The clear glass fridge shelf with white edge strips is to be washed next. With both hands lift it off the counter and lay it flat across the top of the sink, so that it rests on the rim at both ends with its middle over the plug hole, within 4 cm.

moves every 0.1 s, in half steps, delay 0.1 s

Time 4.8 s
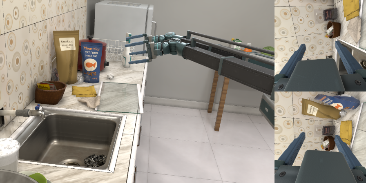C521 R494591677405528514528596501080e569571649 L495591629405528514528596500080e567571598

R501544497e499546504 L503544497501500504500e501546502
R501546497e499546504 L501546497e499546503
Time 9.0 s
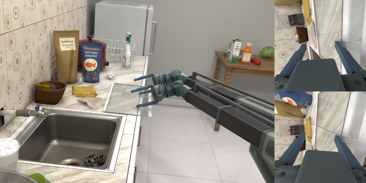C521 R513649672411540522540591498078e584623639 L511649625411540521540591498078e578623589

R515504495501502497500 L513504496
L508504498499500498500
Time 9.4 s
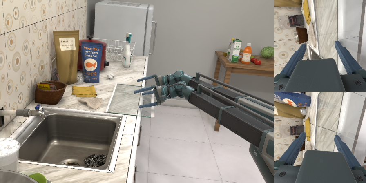C521 R517649671411540524541591497078e587623637 L513649624411540523540591497078e580623587

R506500498 L506500498
R512488498502500506500 L512488498500500506500
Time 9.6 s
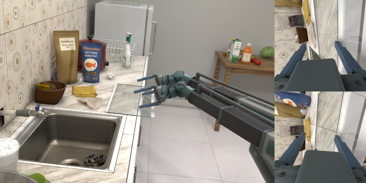C521 R517649671411540523540591497078e587623637 L514649624411540523540591497078e580623587

R527474498502500512500 L525474500502500512500
R555472507499500511500 L553474508501500510500
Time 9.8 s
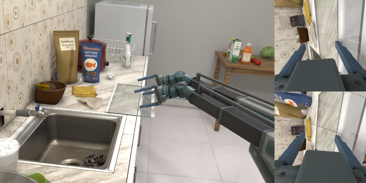C521 R518648671410537524538592498080e588624637 L515648624410537523538593497080e581624586

R578482519500498506500 L580482520500500506500
R591490533 L593490533
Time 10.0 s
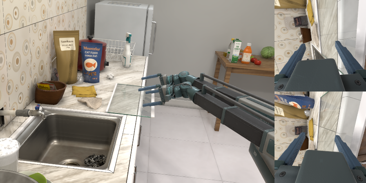C521 R527645673409534523534594498080e597623638 L524645626409534524534594498080e590623588

R588496536 L590498538500498500500
R572512527499500492500 L572514527499498492500
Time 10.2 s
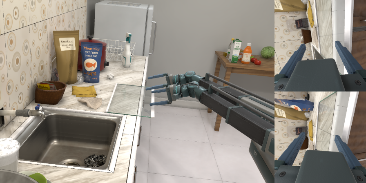C521 R536645677409534523534594498080e605623641 L533645630409534523534594498080e599623592

R552530510498500482500 L552530512499500484500
R520544502498500475500 L519544500500500475500
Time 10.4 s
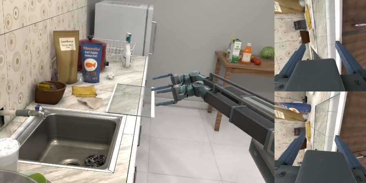C521 R541649679411539523540592497080e609623643 L539648632411539523540592497080e602623593

R492550501499500471500 L491550499499500471500
R463548502499500473500 L463548502498500473500
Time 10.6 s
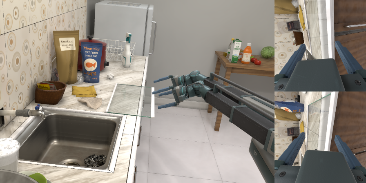C521 R542652679414546522546589497080e608623643 L539652632414546522546589498080e602623593

R448540502498500475500 L448540502498500475500
R440530503498500482500 L440532503500500481500
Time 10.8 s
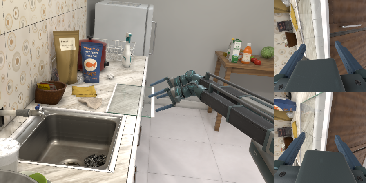C521 R537658679419554522554584497080e603623644 L534657632418554522554584497080e596623594

R440522503499500485500 L439524501499500484500
R454514500501500489500 L454514500501500489500
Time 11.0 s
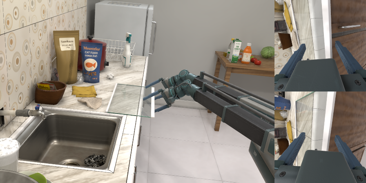C521 R531661680422559522560580496080e595624645 L528661633422559522560580497080e588624595

R470506499499500492500 L470506499500500494500
R487500498
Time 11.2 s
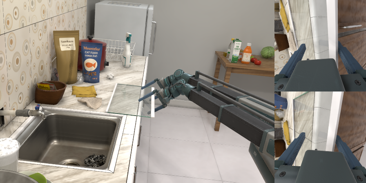C521 R526663680425562522563578497080e588624646 L523663633424562522563578497080e582624596

L497498499499500498500
hold
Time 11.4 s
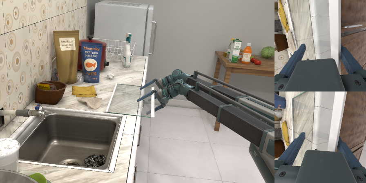C521 R525663680425563522564577496080e586624646 L522663633425562522563577496080e580624596

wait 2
L501494497
R502488499501500504500 L501490497501500504500
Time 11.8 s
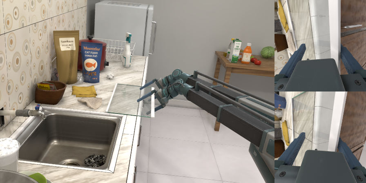C521 R525663680425563522563577496080e586624646 L522663633425563522564577496080e580624596

R504480499501500508500 L504480499501500508500
R505466496501500516500 L504466499501500516500
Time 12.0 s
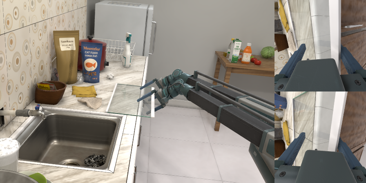C521 R525663680424561522562578497080e586624646 L522663633424562522562578497080e580624596

R505450496502500525500 L506450498502500525500
R503438497504500530460 L503440497503500528460
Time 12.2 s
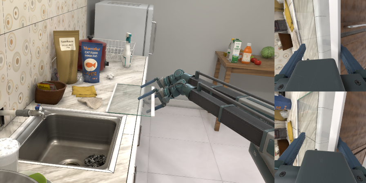C521 R525659680420556522557582497080e589624646 L523659633420556522557582497080e582624596

R504434499502500531460 L506438498502500531460
R504436499502500531460 L504438499501500529460
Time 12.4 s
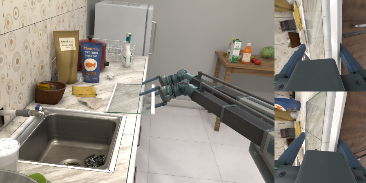C521 R525654680415547522548588497080e592624645 L523653633414547522547588497080e586624595

R504440499502500527500 L504442499502500527500
R501452497502500520460 L501456497502500518460
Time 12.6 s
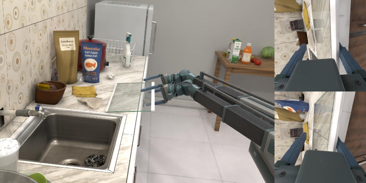C521 R526647680409536523536593498059e596624645 L523646633409535523536593498062e590624595

R501472497501500510460 L501476497501500508460
R501488497501500504462 L501490497501500502460
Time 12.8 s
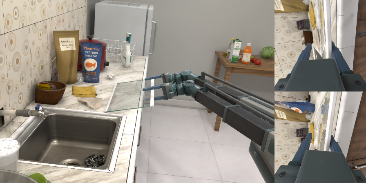C521 R526644680408532523532595498040e597624645 L523644633408531523532595498033e590624595

L501496497500500500473
R502494499500500500460 L501496497500500500481
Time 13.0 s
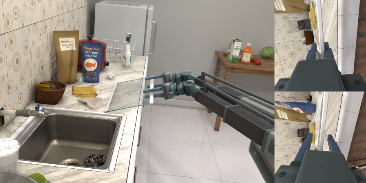C521 R526644680408532523532595498028e597624644 L523644633408531523532595498008e590624595

hold
hold
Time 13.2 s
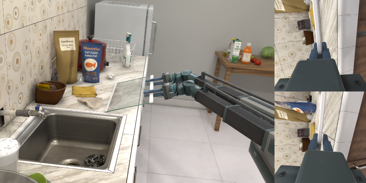C521 R526644680408531523532595498009e597624645 L523644633408531523532595498008e590624595

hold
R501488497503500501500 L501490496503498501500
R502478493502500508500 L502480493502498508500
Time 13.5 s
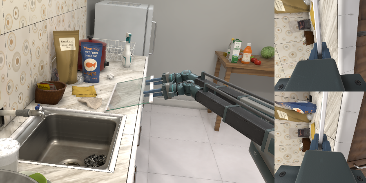C521 R526644680408531523531595497008e597624645 L523644633408531523531595497008e590624595

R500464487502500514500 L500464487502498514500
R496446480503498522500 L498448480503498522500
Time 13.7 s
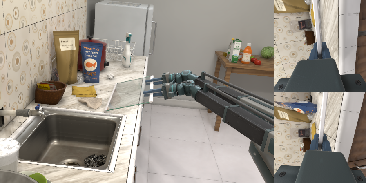C521 R525642679407528523528596498009e597624643 L523642632407528523528596497009e591624594

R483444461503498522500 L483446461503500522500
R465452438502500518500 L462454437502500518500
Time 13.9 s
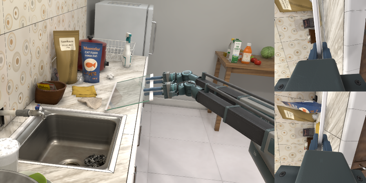C521 R525638677405522523523597498015e597624643 L522638630405523523523597498016e591624593

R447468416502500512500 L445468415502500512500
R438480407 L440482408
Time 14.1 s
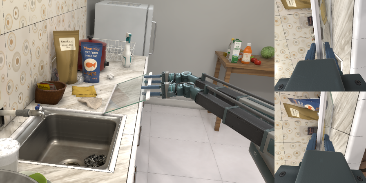C521 R520635671404517523518598499022e595623637 L517635623404517523517598499024e589623587

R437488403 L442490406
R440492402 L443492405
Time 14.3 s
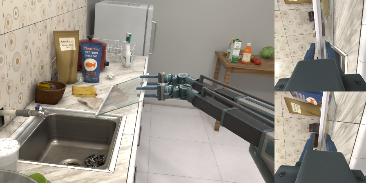C521 R514634661404516523517599499030e591624629 L511634613404516523516599499027e584624578

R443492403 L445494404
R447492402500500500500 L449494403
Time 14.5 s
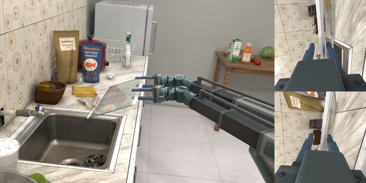C521 R508634651404516523517599499038e586624620 L505634604404516523516599499032e579624569

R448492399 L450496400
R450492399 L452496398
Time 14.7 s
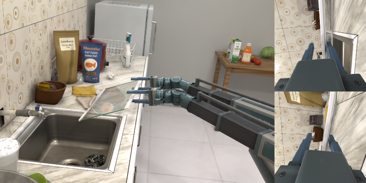C521 R501635638404517524517599499035e579624607 L498634591404516523516599499023e572624556

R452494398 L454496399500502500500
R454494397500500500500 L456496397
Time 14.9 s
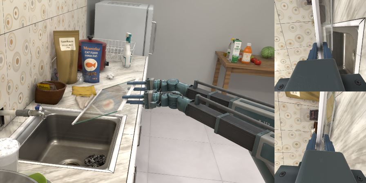C521 R497635631404517524517599499019e577624602 L494635583404517523517599499013e570624551

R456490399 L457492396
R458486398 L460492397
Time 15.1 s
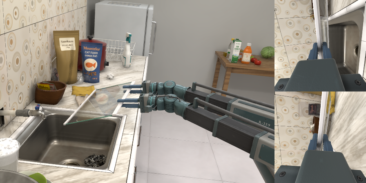C521 R492636620405518524519598499013e573624593 L489635573404517524518598498011e566624541

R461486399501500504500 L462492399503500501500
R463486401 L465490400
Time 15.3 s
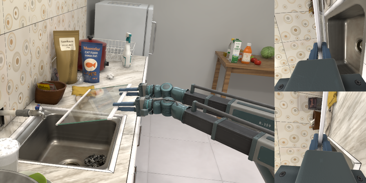C521 R488636610405519524519598498010e570624584 L484635562405518524518598498010e563624531

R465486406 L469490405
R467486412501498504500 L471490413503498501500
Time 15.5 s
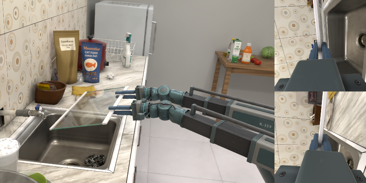C521 R483636597405519524520598498010e565624571 L480636550405519524519598498010e559624518

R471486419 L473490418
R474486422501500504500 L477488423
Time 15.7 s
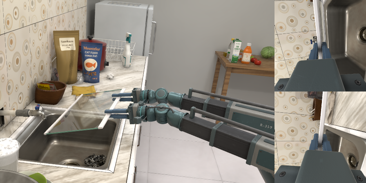C521 R481637591405520524520598498010e564624568 L477636544405519524519598498010e557624514

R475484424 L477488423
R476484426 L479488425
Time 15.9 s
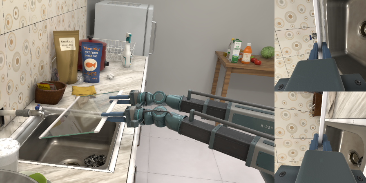C521 R477637581405520524520598498010e560624558 L474636534405520524520598498010e555624504

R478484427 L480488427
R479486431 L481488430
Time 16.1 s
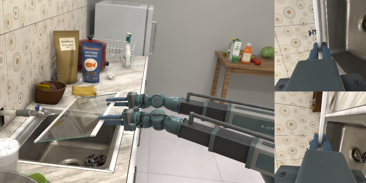C521 R475637574405520524520598498010e558624552 L472636527405520524520598498010e553624498

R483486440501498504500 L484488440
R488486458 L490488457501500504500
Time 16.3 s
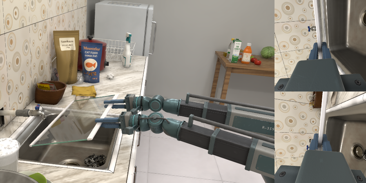C521 R473637568405521524521598498010e557624547 L470637520405520524520598498010e551624493

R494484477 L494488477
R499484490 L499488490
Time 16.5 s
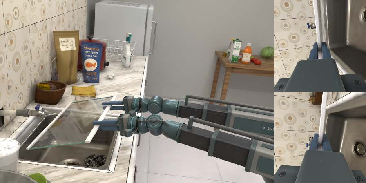C521 R472637566405521524521598498010e556624546 L469637518405520524520598498010e551624492

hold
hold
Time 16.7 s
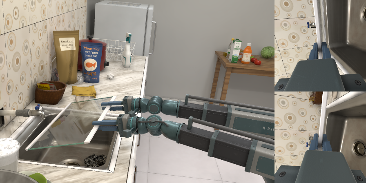C521 R472637565405521524521598498010e556624545 L469637518405520524520598498010e551624491

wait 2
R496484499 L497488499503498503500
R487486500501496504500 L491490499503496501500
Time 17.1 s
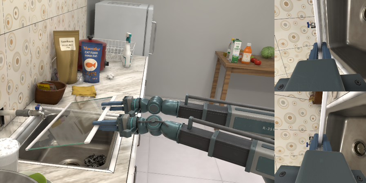C521 R472637565405521524521598498010e556624545 L469637518405520524520598498010e551624491

R475490502501494502500 L485494501502494499500
R467492502501492502500 L479496501502492499500
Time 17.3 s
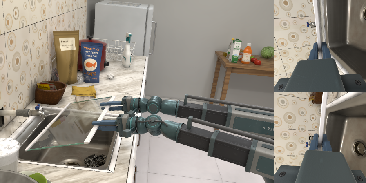C521 R470637565405521523521598498010e554624546 L468637518405521523521598498010e550624491

R465492501503492501500 L477496501502492499500
R471492501503494501500 L479496501502494499500
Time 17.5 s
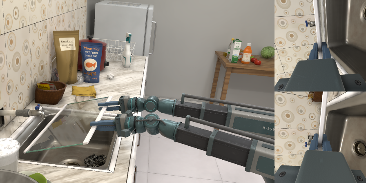C521 R467638565405523520523597499010e551624548 L466638518405522520522597499010e548624493

R479492501501494502500 L485496499502494499500
R483492499501496502500 L489494497502496499500
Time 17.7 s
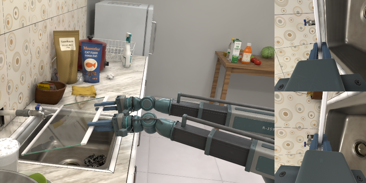C521 R463639566405524517525597500010e547624549 L463639518404524518524597499010e545624495

R485492499500498500500 L489496497502496499500
R486494496502498499540 L488498496502498499540
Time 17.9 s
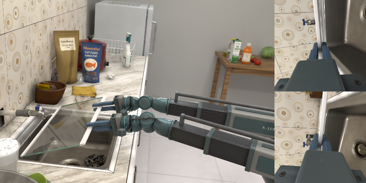C521 R461640566405526516526597500010e545624551 L462640519405525516525597500010e544624496

R491492497502500499540 L491496497502498499540
R495490497501500502540 L494494496502498499540
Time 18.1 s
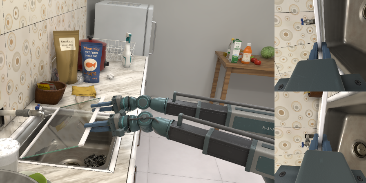C521 R459641566405528516528596500010e543624551 L460641519405527516527596500010e542624496

R497490499501500502540 L497492497501500502540
R501490497501500502540 L499490498501500502540
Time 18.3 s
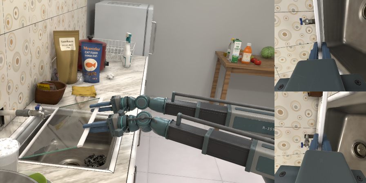C521 R458641566405528515528596500025e542623551 L459642518405528515528596500014e541623496

R501492497501500502540 L501490497501500502540
R502492499501500502534 L502492499501500502540
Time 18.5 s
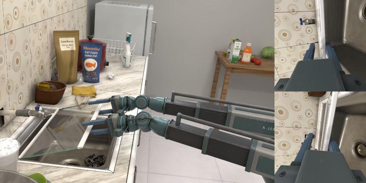C521 R458641566405527516528596500051e542624551 L459641518405528516528596500042e541624496

L502492499501500502531
L502494499
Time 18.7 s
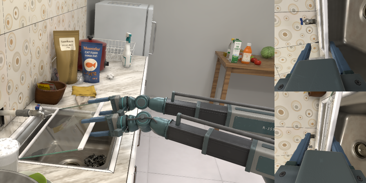C521 R458641566405527515527596500056e542624551 L459641518405527516528596500053e541624496

hold
R504500499501500497500 L504498499501500497500
